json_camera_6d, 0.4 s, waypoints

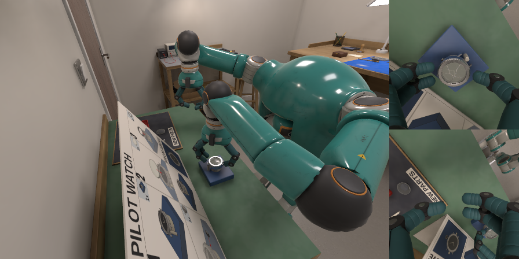R -8 -85 710, 6 82 56, 97 9 -23, 22, tips 0 -20 130, 12 19 131, -12 19 131. L 69 106 588, 5 82 57, 90 21 -38, 53, tips 0 35 134, 12 -35 134, -12 -35 134. Base. Camera 479, -5 -82 -57
{"right": {"position": [-0.008, -0.085, 0.710], "rotation": [0.239, -0.560, 0.794, 0.970, 0.091, -0.228], "gripper": 0.022, "thumb": [0.000, -0.020, 0.130], "index": [0.012, 0.019, 0.131], "middle": [-0.012, 0.019, 0.131]}, "left": {"position": [0.069, 0.106, 0.588], "rotation": [0.432, -0.534, 0.727, 0.901, 0.211, -0.380], "gripper": 0.053, "thumb": [0.000, 0.035, 0.134], "index": [0.012, -0.035, 0.134], "middle": [-0.012, -0.035, 0.134]}, "base": [0.000, 0.000, 0.000]}

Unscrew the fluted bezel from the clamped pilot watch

{"right": {"position": [-0.008, -0.085, 0.710], "rotation": [0.239, -0.560, 0.794, 0.970, 0.091, -0.228], "gripper": 0.022, "thumb": [0.000, -0.020, 0.130], "index": [0.012, 0.019, 0.131], "middle": [-0.012, 0.019, 0.131]}, "left": {"position": [0.069, 0.106, 0.589], "rotation": [0.745, -0.413, 0.523, 0.665, 0.402, -0.630], "gripper": 0.054, "thumb": [0.000, 0.036, 0.134], "index": [0.012, -0.035, 0.135], "middle": [-0.012, -0.035, 0.135]}, "base": [0.000, 0.000, 0.000]}
